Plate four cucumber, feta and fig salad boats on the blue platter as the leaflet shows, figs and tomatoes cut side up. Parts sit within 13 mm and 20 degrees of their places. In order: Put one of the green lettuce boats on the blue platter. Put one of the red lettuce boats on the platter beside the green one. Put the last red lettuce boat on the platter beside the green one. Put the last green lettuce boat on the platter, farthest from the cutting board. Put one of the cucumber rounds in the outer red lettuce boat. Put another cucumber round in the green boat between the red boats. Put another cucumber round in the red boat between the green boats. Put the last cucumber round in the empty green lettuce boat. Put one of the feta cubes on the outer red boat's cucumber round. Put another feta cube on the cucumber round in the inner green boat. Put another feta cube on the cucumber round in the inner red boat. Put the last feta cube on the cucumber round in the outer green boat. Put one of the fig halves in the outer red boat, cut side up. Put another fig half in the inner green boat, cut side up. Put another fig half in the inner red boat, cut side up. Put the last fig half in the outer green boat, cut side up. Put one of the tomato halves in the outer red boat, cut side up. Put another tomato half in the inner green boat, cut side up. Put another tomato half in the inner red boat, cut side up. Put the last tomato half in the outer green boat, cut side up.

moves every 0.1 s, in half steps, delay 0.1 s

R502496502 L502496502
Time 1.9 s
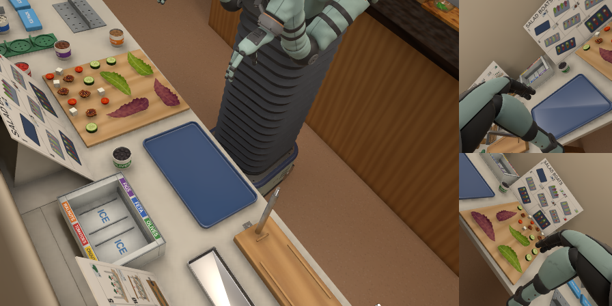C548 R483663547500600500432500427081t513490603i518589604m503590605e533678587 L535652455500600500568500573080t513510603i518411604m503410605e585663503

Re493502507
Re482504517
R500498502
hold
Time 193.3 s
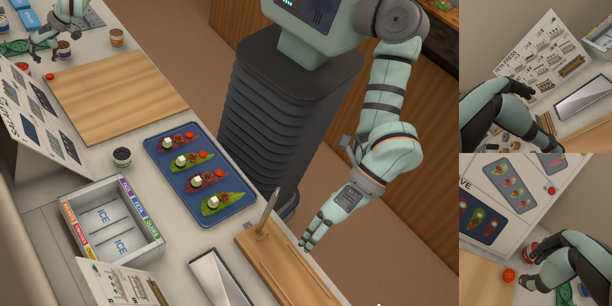C548 R395701496500600500404500471029t513519604i518560605m504560605e459615549 L570652345500600500568500573080t513510603i518411604m503410605e614659404

R506496497
hold
hold
hold
R502512502t500496500i500503500m500504500
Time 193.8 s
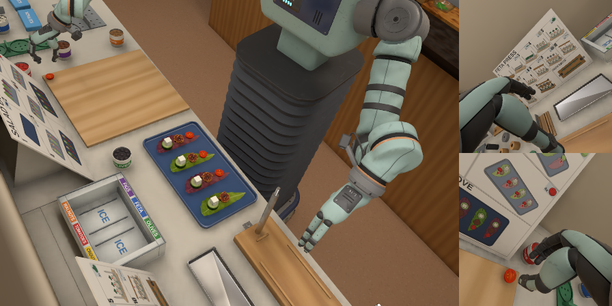C548 R396701496500600500404500471029t513519604i518560605m504560605e459615549 L570652345500600500568500573080t513510603i518411604m503410605e614659404

R502530502
R502544500
R502554500
R502548502
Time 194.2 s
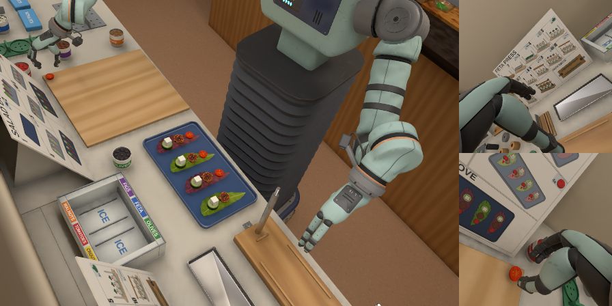C548 R396707496500600500404500471035t512516604i518563605m503563606e460620547 L570652345500600500568500573080t513510603i518411604m503410605e614659404

R504534501e505526477
R504516499
hold
R502496502
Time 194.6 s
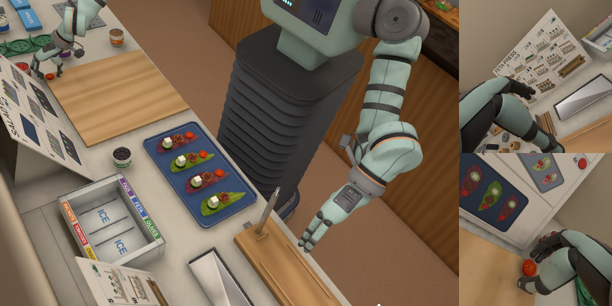C548 R396716496500600500404500470036t512515604i518563605m503564606e461626542 L570652345500600500568500573080t513510603i518411604m503410605e614659404

hold
Rt500503500i500498500m500497500
Rt500509500i500492500m500491500
Rt500512500i500489500m500488500
Rt500502500i500498500m500499499
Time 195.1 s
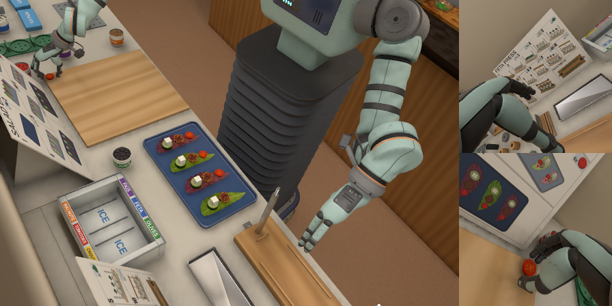C548 R396716496500600500404500471026t512520604i518559605m503558606e461626542 L570652345500600500568500573080t513510603i518411604m503410605e614659404

Rt501505499i500498499m500499499
Rt501506498i500497499m500499499
R502494502
R502478502
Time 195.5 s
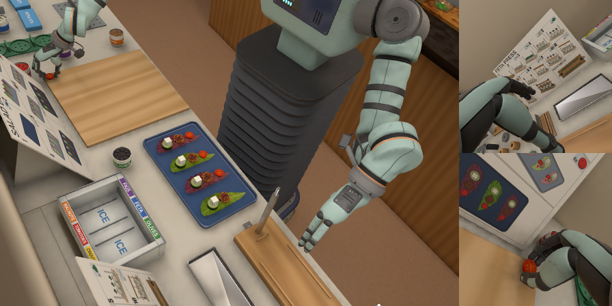C548 R396716496500600500404500471020t513524604i518556605m503556605e461626543 L570652345500600500568500573080t513510603i518411604m503410605e614659404

R506458499i500496499m500497499
R523436489500494500500
R543424477500486500500
R571440459500480500500
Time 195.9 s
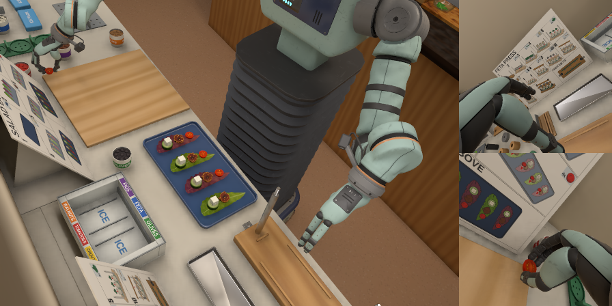C548 R399706494500600500405500467019t513524604i518556605m503555605e459617549 L570652345500600500568500573080t513510603i518411604m503410605e614659404

R595466443500476500500
R604484436500472500500e498488500
R608494436500468498500
R610498435500466498500
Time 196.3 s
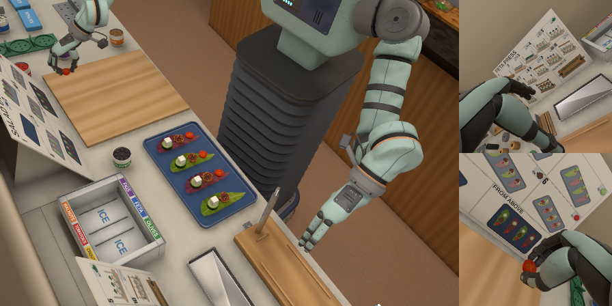C548 R419699482498600500414499450019t513524604i518556605m503555605e459613551 L570652345500600500568500573080t513510603i518411604m503410605e614659404

R610498435500466498500
R610500435500466498500
R608498436500464498500e498514458
R608498436500462498500e497510454
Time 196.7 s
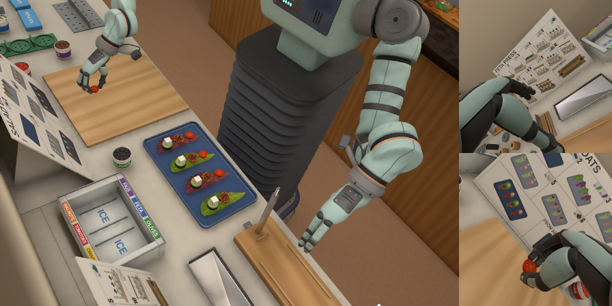C548 R443700467499600500430499429019t513524604i518556605m503555605e459616546 L570652345500600500568500573080t513510603i518411604m503410605e614659404

R608498436500462500500e499512452
R608498436500462500500
R606496436500460498500
R606498436500460498500
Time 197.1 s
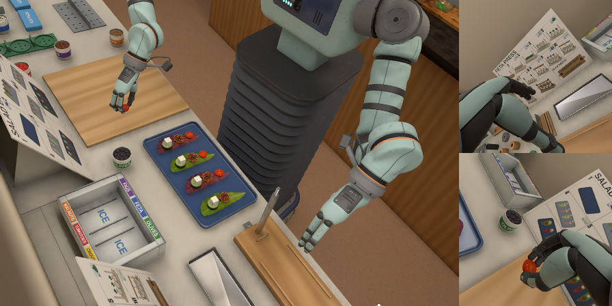C548 R464699454499600500450499413019t513524604i518556605m503555605e459619537 L570652345500600500568500573080t513510603i518411604m503410605e614659404

R606498436500462500500
R606498438500464500500e517510421
R606496438500464498500
R604496436500464498500
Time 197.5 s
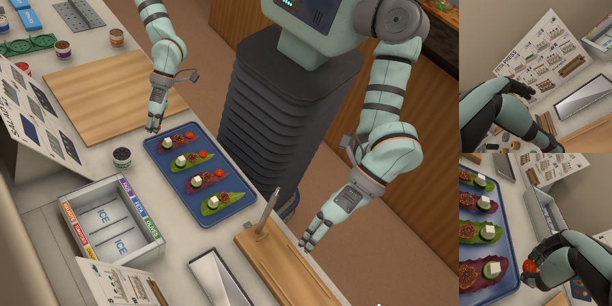C548 R490700438499600500481500402019t513524604i518556605m503555605e463623517 L570652345500600500568500573080t513510603i518411604m503410605e614659404

R606496436500464500500
R604496438500466500500e543502411
R604498438498468500500e550498414
R604496438498470500500t499505499i499496499
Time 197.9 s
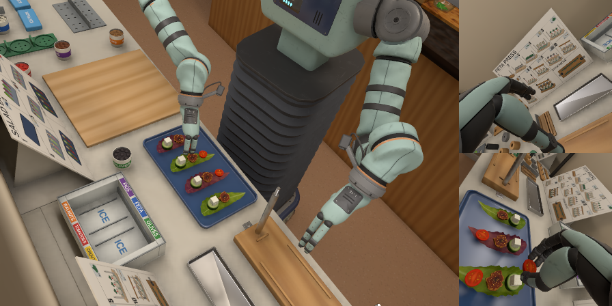C548 R511700425499600501505501400019t513524604i518556605m503555605e470624502 L570652344500600500568500573080t513510603i518411604m503410605e614659404

R604498440500472498500
R600506441500474498500
R587514449498478500500
R556526467498486500500
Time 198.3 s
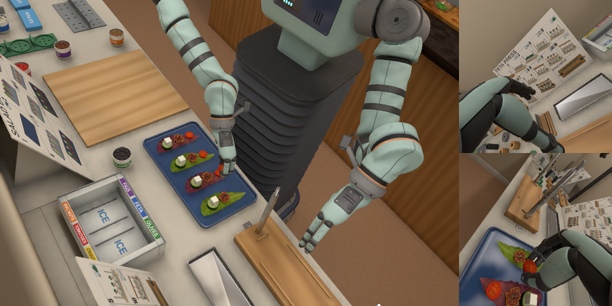C548 R536701409499600501529501404019t512524604i517556605m503555605e489625481 L570652344500600500568500573080t513510603i518411604m503410605e614659404

R524534486498492498500
R506522499498496498500
hold
hold
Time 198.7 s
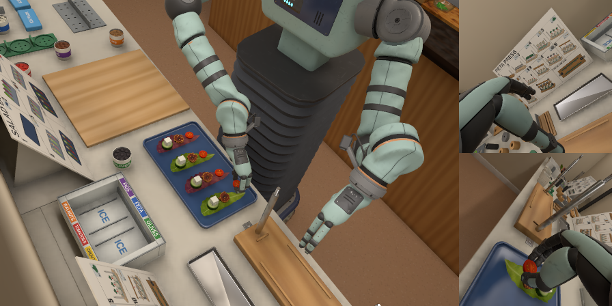C548 R542707406500600500535500406019t512524604i517555605m503555605e494628479 L570652344500600500568500573080t513510603i518411604m503410605e613659404

hold
hold
hold
hold
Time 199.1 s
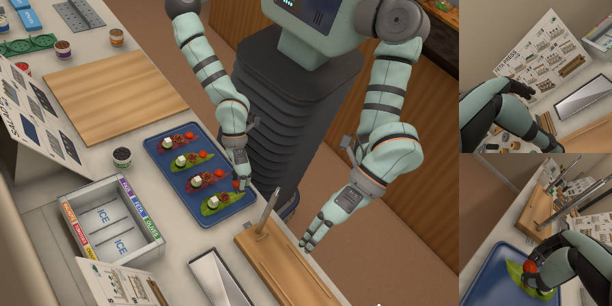C548 R542707406500600500535500406019t512524604i517555605m503555605e493628479 L570652344500600500568500573080t513510603i518411604m503410605e614659404

R497498505
Rt501505499
hold
R501496504
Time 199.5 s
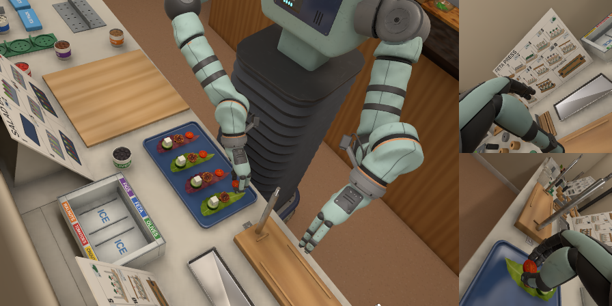C548 R542707406500600500535500406019t512524604i517555605m503555605e493628479 L570652344500600500568500573080t513510603i518411604m503410605e614659404

hold
R500502502
R502510502
R502520502e515510494
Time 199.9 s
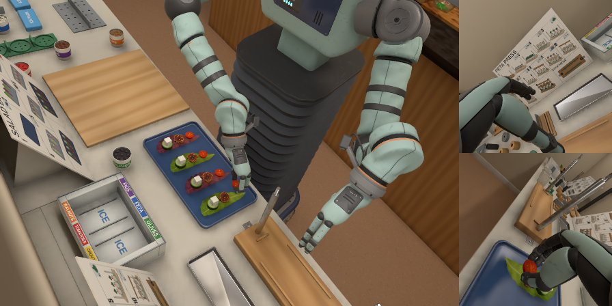C548 R542708406500600500535500406019t512524604i517556605m503555605e494629479 L570652344500600500568500573080t513510603i518411604m503410605e614659404

R502530500
R502530500
R502524502
R500514502
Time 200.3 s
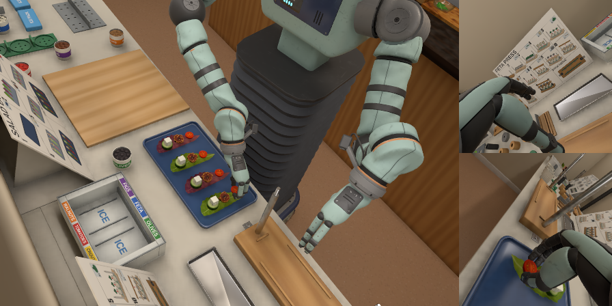C548 R542715406500600500535500406019t512524604i517556605m503555605e498633479 L570652344500600500568500573080t513510603i518411604m503410605e614659404

R501504504
hold
hold
hold
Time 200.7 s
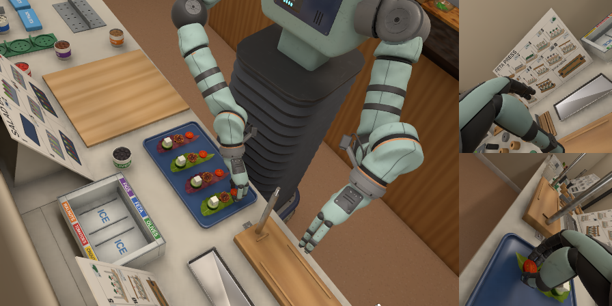C548 R542717406500600500535500406019t512524604i517556605m503555605e498634479 L570652344500600500568500573080t513510603i518411604m503410605e614659404

R500498502t501502500i500498500m500499500
Rt499500500i500499500m500499500
R501498504t500499500i500501500m500501500
Rt500499500i500502500m500502500
Rt500498500i500503500m500503500
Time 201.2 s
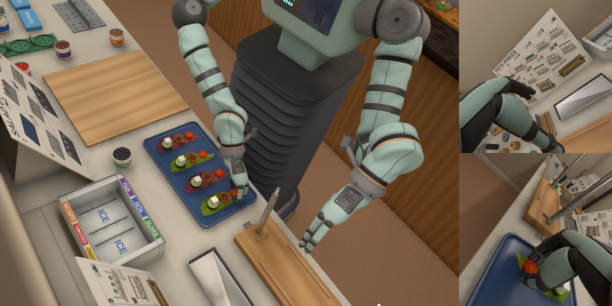C548 R542717406500600500535500406022t512522604i518557605m503556605e498634479 L570652344500600500568500573080t513510603i518411604m503410605e614659404

R501494504
R500484502m500503500
R500474502t501498500
R501466504i500501500
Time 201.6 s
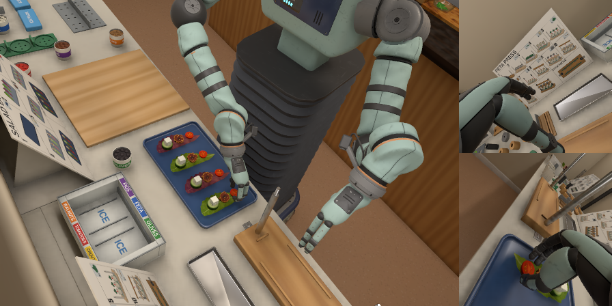C548 R542714405500600500535500406026t512520604i518559605m503559605e497632479 L570652344500600500568500573080t513510603i518411604m503410605e614659404

R499464504
R501478504
R501492504
hold
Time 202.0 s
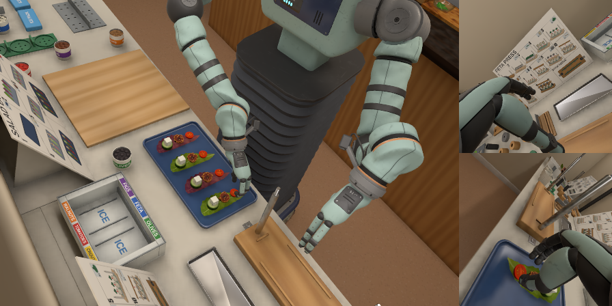C548 R542710406500600500535500406028t513519604i518560605m503560605e495630479 L570652344500600500568500573080t513510603i518411604m503410605e614659404

R500496502
R500492502t500497500i500503500m500503500
R499478504t500491500i500509500m500509500
R495458507t500486500i500514500m500514500
R481438523t500483500i500516500m500517500
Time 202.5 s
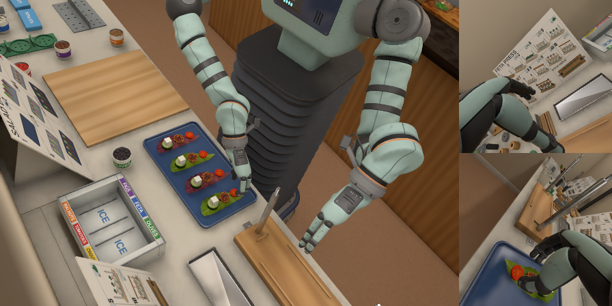C548 R542707406500600500535500406039t513514604i518565605m503565605e494628479 L570652344500600500568500573080t513510603i518411604m503410605e614659404

R460426542t500483500i500517500m500517500e439438525
R436432560t500483499i500515499m500516500
R420444575
R413450584i500504499
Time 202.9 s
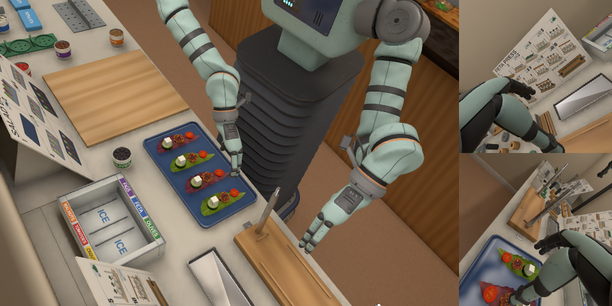C548 R531692415499600499535499406081t512493604i518587605m503586605e481617485 L570652344500600500568500573080t513510603i518411604m503410605e613659404

R414456586
R419460581
R424462574
R440470559
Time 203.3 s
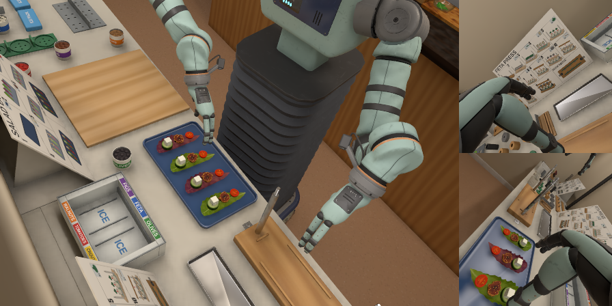C548 R512683433500600499535499406081t512490603i518589604m503589605e466606504 L570652345500600500569500573080t513510603i518411604m503410605e614659404

R459478540
R479488521
R493496509
hold
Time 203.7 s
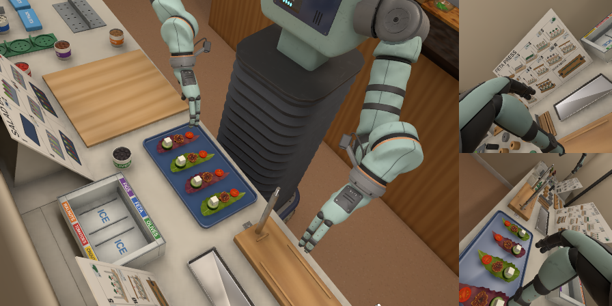C548 R504679440500600500535500406081t512490603i518589604m503589605e461599515 L570652345500600500568500573080t513510603i518411604m503410605e614659404

hold
hold
hold
hold
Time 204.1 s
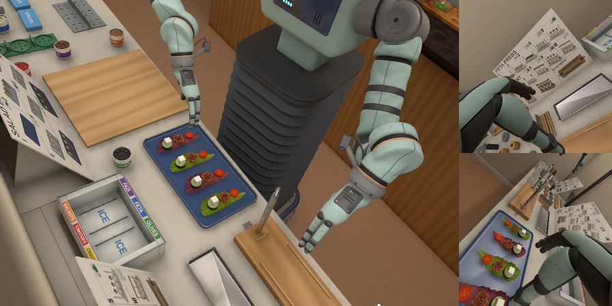C548 R504680440500600500535500406081t512490603i518589604m503589605e461599515 L570652344500600500568500573080t513510603i518411604m503410605e614659404

hold
hold
hold
hold
